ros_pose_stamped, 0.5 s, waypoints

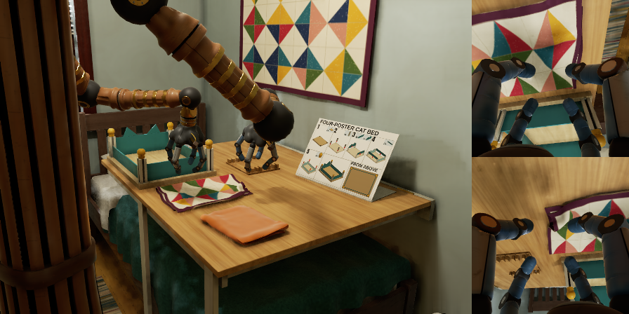R 747 -123 159, 18 29 -94, -24 94 24, 79, tips 0 -49 179, 50 0 179, 0 49 179, -49 0 179. L 558 79 149, 8 20 -98, -97 -21 -12, 70, tips 0 45 179, 45 0 179, 0 -45 179, -45 0 179. Base. Camera -560 -984 645, 77 56 -29, 59 -81 2
right_pose: {position: {x: 0.7470, y: -0.1229, z: 0.1587}, orientation: {x: -0.110, y: 0.979, z: 0.136, w: 0.107}}
right_gripper: {position: 0.0785}
right_thumb: {thumb_x: 0.0000, thumb_y: -0.0488, thumb_z: 0.1789}
right_index: {index_x: 0.0495, index_y: 0.0000, index_z: 0.1790}
right_middle: {middle_x: -0.0002, middle_y: 0.0493, middle_z: 0.1791}
right_ring: {ring_x: -0.0495, ring_y: 0.0001, ring_z: 0.1793}
left_pose: {position: {x: 0.5576, y: 0.0793, z: 0.1486}, orientation: {x: -0.778, y: 0.619, z: 0.031, w: 0.102}}
left_gripper: {position: 0.0704}
left_thumb: {thumb_x: 0.0000, thumb_y: 0.0451, thumb_z: 0.1789}
left_index: {index_x: 0.0449, index_y: -0.0001, index_z: 0.1788}
left_middle: {middle_x: -0.0003, middle_y: -0.0449, middle_z: 0.1786}
left_ring: {ring_x: -0.0450, ring_y: 0.0001, ring_z: 0.1788}
base: {forward: 0.0000, left: 0.0000, turn_left: 0.000}

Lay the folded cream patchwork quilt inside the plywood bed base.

right_pose: {position: {x: 0.7467, y: -0.1228, z: 0.1590}, orientation: {x: -0.112, y: 0.979, z: 0.132, w: 0.107}}
right_gripper: {position: 0.0782}
right_thumb: {thumb_x: 0.0000, thumb_y: -0.0489, thumb_z: 0.1788}
right_index: {index_x: 0.0496, index_y: 0.0000, index_z: 0.1789}
right_middle: {middle_x: -0.0002, middle_y: 0.0489, middle_z: 0.1790}
right_ring: {ring_x: -0.0496, ring_y: 0.0001, ring_z: 0.1792}
left_pose: {position: {x: 0.5471, y: 0.0353, z: 0.1485}, orientation: {x: -0.752, y: 0.650, z: 0.027, w: 0.104}}
left_gripper: {position: 0.0699}
left_thumb: {thumb_x: 0.0000, thumb_y: 0.0451, thumb_z: 0.1788}
left_index: {index_x: 0.0449, index_y: -0.0001, index_z: 0.1786}
left_middle: {middle_x: -0.0003, middle_y: -0.0450, middle_z: 0.1785}
base: {forward: 0.0145, left: -0.0012, turn_left: 0.079}
